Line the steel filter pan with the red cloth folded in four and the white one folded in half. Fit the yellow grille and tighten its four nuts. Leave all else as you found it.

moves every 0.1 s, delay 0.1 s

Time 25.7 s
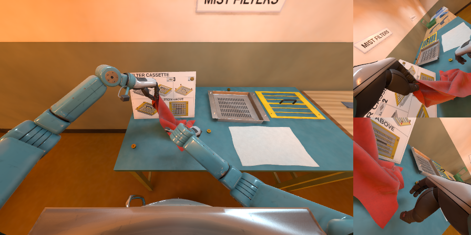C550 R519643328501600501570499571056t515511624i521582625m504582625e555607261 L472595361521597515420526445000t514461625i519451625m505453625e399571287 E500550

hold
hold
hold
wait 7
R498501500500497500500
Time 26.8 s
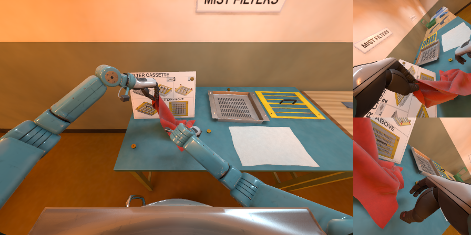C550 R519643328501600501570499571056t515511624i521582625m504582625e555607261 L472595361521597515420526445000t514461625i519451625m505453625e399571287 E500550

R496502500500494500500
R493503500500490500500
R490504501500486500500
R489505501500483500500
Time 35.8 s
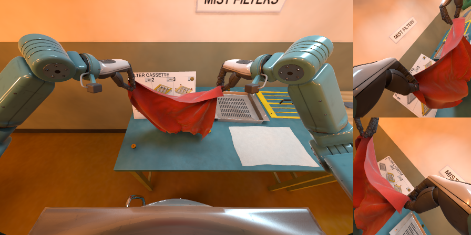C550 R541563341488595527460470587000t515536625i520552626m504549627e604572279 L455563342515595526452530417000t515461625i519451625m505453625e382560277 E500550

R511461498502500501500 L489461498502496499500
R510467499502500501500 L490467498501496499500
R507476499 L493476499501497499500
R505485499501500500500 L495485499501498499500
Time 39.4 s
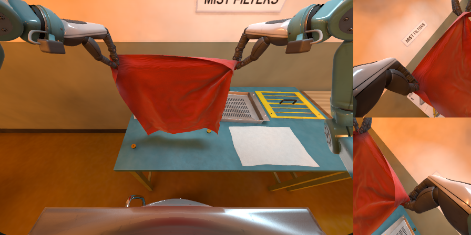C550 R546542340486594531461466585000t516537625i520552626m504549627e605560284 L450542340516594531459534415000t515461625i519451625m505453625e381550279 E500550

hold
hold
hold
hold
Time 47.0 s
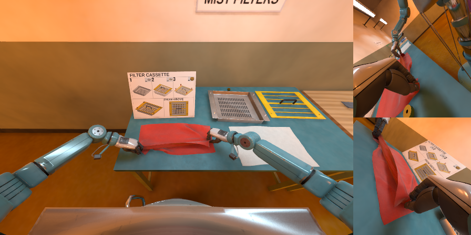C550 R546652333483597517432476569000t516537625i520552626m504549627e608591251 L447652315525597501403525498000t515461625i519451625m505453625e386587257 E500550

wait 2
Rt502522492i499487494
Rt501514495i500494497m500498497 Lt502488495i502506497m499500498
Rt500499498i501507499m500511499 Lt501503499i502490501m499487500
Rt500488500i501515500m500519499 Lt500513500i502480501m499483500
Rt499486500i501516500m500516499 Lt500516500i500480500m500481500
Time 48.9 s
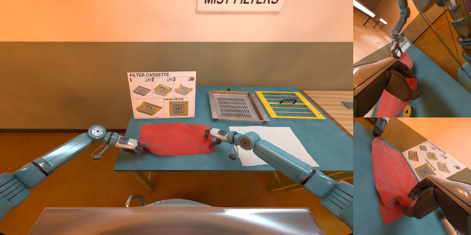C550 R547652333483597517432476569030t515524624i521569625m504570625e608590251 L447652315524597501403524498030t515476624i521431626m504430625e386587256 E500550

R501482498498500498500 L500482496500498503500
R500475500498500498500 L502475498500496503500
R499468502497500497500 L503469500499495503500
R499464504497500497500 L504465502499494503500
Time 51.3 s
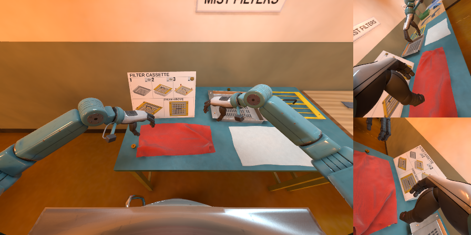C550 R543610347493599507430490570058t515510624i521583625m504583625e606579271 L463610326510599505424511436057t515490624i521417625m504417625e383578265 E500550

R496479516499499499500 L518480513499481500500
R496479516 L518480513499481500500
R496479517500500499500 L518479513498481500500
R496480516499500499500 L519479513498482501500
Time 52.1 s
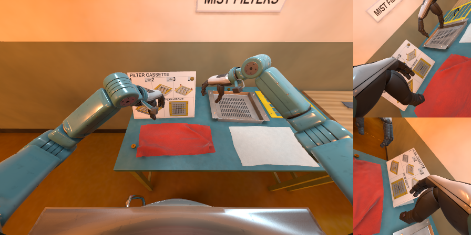C550 R540593361495600505429493570058t515510624i521583625m504583625e597570287 L479592337506600505469507405057t515490624i521417625m504417625e409580286 E500550

R496479517499499499500 L518479514499482501500
R496480516499499499500 L519480514499482500500
R496479516 L519479513499481500500e532475520
R496479516500500499500 L518479513499481501500e527465520
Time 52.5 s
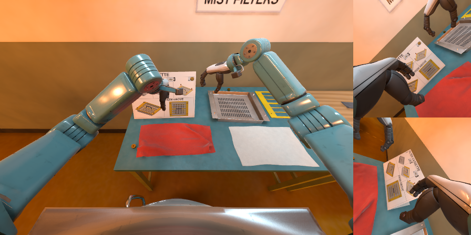C550 R538584368496600503428496569058t515510624i521583625m504583625e590563294 L487584343503600504496505400057t515490624i521417625m504417625e424574296 E500550

R496479516500500499500 L518479513499482501500e527461518
R496479516499500499500 L518479513499482500500e528461515
R496480517499500499500 L518480514499482500500e529459512
R496480517500500499500 L518480514499482501500e531461507
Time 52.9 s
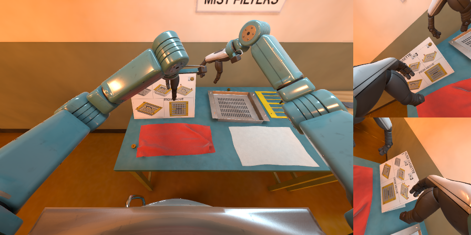C550 R537575375498600502428497569058t515510624i521583625m504583625e583554299 L495575348501600503524503403057t515490624i521417625m504417625e436558303 E500550

R496481514500500499500 L516481512499483501500e531464503
R497484512 L514484510499486500500e526470500
R497489509500500499500 L510489507499490500500e520477499
R498493506 L506493505500494500500e513485499
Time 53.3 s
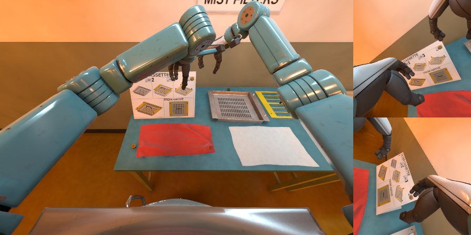C550 R535567381499600501428499569058t515510624i521583625m504583625e575545303 L502567354500600501547501412057t515490624i521417625m504417625e449543305 E500550

hold
R500499501500500500500 L501498500
R500500500
hold
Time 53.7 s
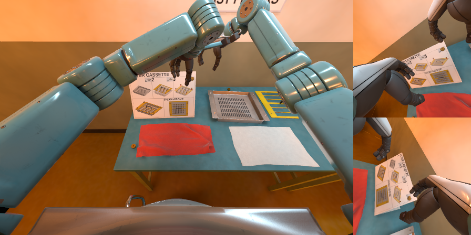C550 R535565383499600500427499569058t515510624i521583625m504583625e573541304 L503565355500600501552501415057t515490624i521417625m504417625e452538305 E500550

hold
hold
B500498502
B497492509
B493484520
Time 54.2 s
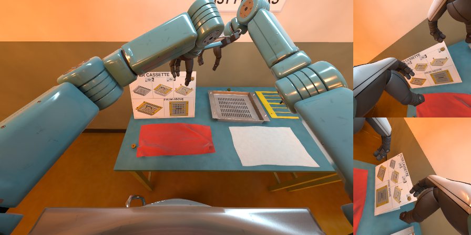C550 R535565383499600500427499569058t515510624i521583625m504583625e573541304 L503565355500600501552501414057t515490624i521417625m504417625e453538305 E500550

L502500499 B489475530
B486467539
B484460548
B482454556
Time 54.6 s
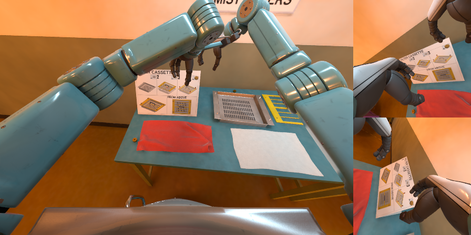C550 R535565383499600500427499569058t515510624i521583625m504583625e572541304 L503565355500600501552501414057t515490624i521417625m504417625e452539307 E500550

B480448562
B479444568
B478440572
B477438574
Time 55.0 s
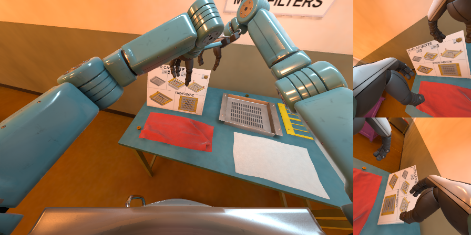C550 R535565383499600500427499569058t515510624i521583625m504583625e572541304 L503565355500600501552501414057t515490624i521417625m504417625e452539308 E500550

B476437575
B476437575
B477438574
B478441571
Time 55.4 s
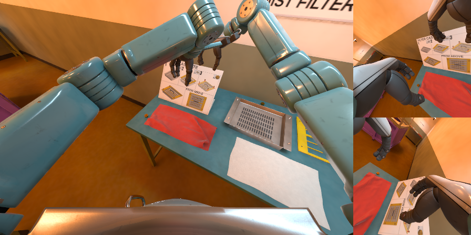C550 R535565383499600500427499569058t515510624i521583625m504583625e572541304 L503565355500600501552501414057t515490624i521417625m504417625e451539308 E500550

B480445567
B481449561
B482455554
B485462546
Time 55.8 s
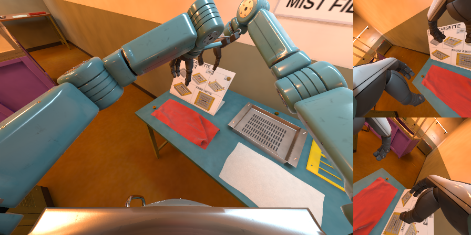C550 R534565383499600500427499569058t515510624i521583625m504583625e572541304 L503565355500600501552501414057t515490624i521417625m504417625e451539307 E500550

B488469537
B490477528
B493486518
B497494508
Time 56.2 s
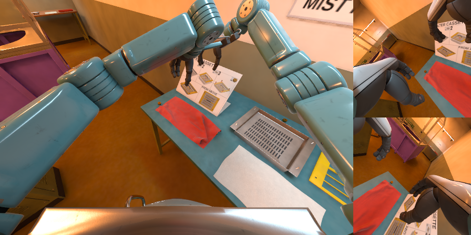C550 R534565383499600500427499569058t515510624i521583625m504583625e572541304 L503565355500600501552501414057t515490624i521417625m504417625e452539305 E500550

hold
hold
hold
hold
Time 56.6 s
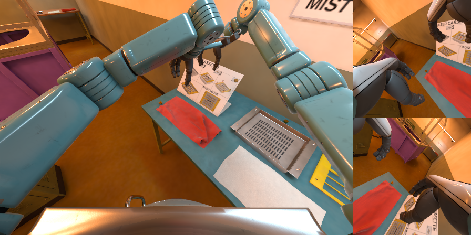C550 R535565383499600500427499569058t515510624i521583625m504583625e573541304 L503565355500600501552501414057t515490624i521417625m504417625e452538304 E500550

hold
hold
hold
R500501500 L500501500
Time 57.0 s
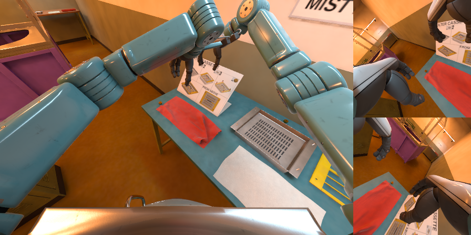C550 R535565383499600500427499569058t515510624i521583625m504583625e573541304 L503565355500600501552501414057t515490624i521417625m504417625e452539305 E500550

R500504500e499505501 L500504500e501507500
R500509500e498512501 L500508500e501512501
R500514501e499518502 L500513501e500514502
R500518501e500522503 L500518501e499516503
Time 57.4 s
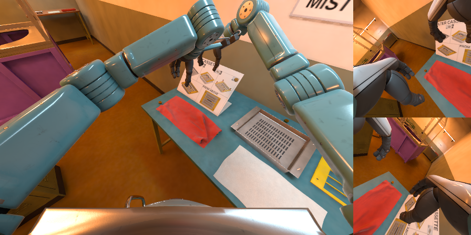C550 R535566383499600500427499569058t515510624i521583625m504583625e572542304 L503565354500600501552501414057t515490624i521417625m504417625e453539305 E500550

R500522500e500526503 L500522501e497518504
R499523500e501527502 L500523500e497518504
R500522500e501525503 L500521500e497517504
R500520500e501523503 L500519500e498515504
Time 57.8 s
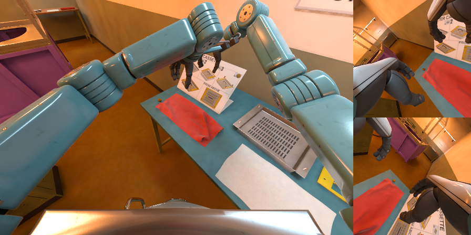C550 R534567381499600501427499569058t515510624i521583625m504583625e573545303 L503567353500600501552501414057t515490624i521417625m504417625e451539304 E500550

R500516500e501520503 L500516500e498513504
R500515500e501519503 L500516500e498513504
R500517500e502520503 L500517500e498514504
R500517500499500500500e502520503 L500516500e498514504
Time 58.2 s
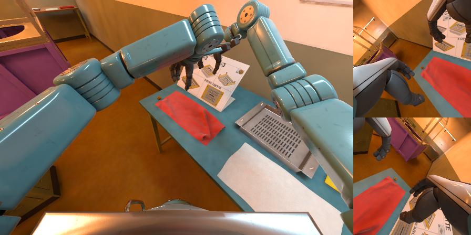C550 R534568379499600501427499569058t515510624i521583625m504583625e573547302 L503567351500600501552501414057t515490624i521417625m504417625e450538304 E500550

R500519501e502522504 L500519501499500500500e498515505
R500520501e502526504 L500521501e498517506
R500523500e503529504 L500522500e497519506
R501523500e503529504 L500522500e497518506
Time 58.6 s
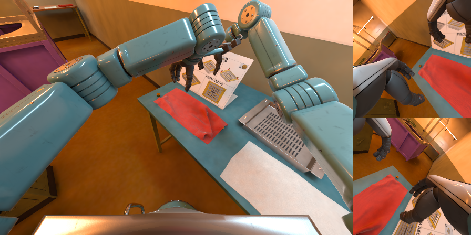C550 R534567377499600500427500569058t515510624i521583625m504583625e574548301 L503567349500600500552500414057t515490624i521417625m504417625e450536303 E500550

R501523500e502529504 L500523500e497518506
R500521500e502527504 L500522500e497517506
R499519500e503525504 L500519500e497516506
R500520500e503526505 L500520500e497516506
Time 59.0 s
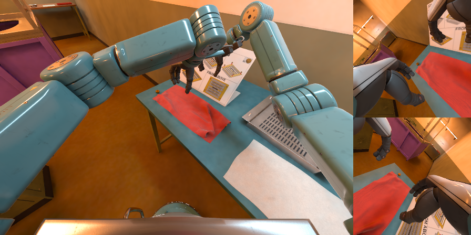C550 R535568373499600500428500569058t515510624i521583625m504583625e575551300 L503567345500600500552500414057t515490624i521417625m504417625e448534303 E500550

R500522500e502528505 L500521500e497517507
R500524500e503529505 L500523500e497518507
R500522500e503528505 L500522500e498517507
R500521500e503527505 L500522500e498517507
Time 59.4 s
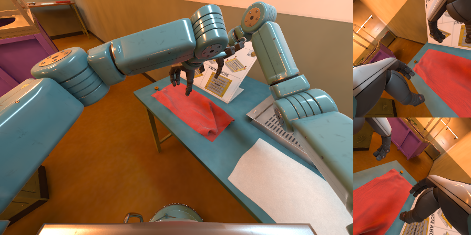C550 R534567370499600500427500569058t515510624i521583625m504583625e576553298 L503567342500600500552501414057t515490624i521417625m504417625e447532302 E500550

R500520500e503527505 L500520500e498516507
R500521500e503527505 L500521500e498516507
R500521500e502527505 L500520500e498516507
R500520500e502526505 L500520500e498515507
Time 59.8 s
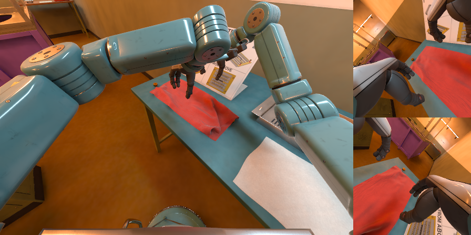C550 R534567366499600500428500569058t515510624i521583625m504583625e578556296 L503566337500600500552501414057t515490624i521417625m504417625e446530301 E500550

R500518499e503525506 L500518499e498514507
R500514499e502523507 L500514499e498513507
R500509499501500500500e501517506 L500509499500500500500e499510505
Re501509503 L500504499
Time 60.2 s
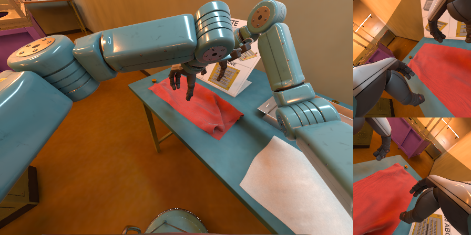C550 R534565361499600500428500569058t515510624i521583625m504583625e579557294 L503564333500600501552501414057t515490624i521417625m504417625e445527300 E500550

R500499499
hold
hold
hold
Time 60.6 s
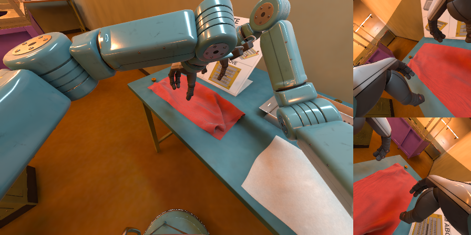C550 R534563360499600501428499569058t515510624i521583625m504583625e579558294 L503563332500600501552501414057t515490624i521417625m504417625e445527300 E500550

hold
R500505503 L500505503e500498500
R500511507 L500510508e498496499
R500520514500499500500 L500519515501499500500e500496499
